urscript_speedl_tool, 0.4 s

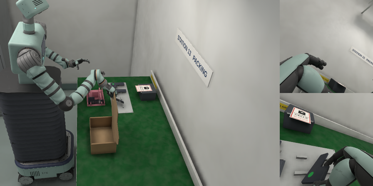R -82 1056 1369, 11 96 24, 91 0 -42, 24, tips 13 13 105, 12 63 105, 6 37 55. L -345 1026 1695, 58 -4 -82, -73 42 -54, 81, tips 13 10 103, 18 -89 104, 3 -89 105. Base. Camera 1123, 6 59 80, 99 -11 0

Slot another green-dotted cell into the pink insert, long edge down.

speedl(in_tool([0.017, -0.001, -0.059, 0.16, -0.01, -0.57]), a=5) # right
rq_move(227) # right
set_thumb([0.000, 0.000, 0.000]) # right
set_index([0.000, 0.000, 0.000]) # right
set_middle([0.000, 0.000, 0.000]) # right
speedl(in_tool([0.000, 0.000, 0.000, 0.00, 0.00, 0.00]), a=5) # left
rq_move(0) # left
set_thumb([0.000, 0.000, 0.000]) # left
set_index([0.000, 0.000, 0.000]) # left
set_middle([0.000, 0.000, 0.000]) # left
set_base([0.000, 0.000, 0.000])
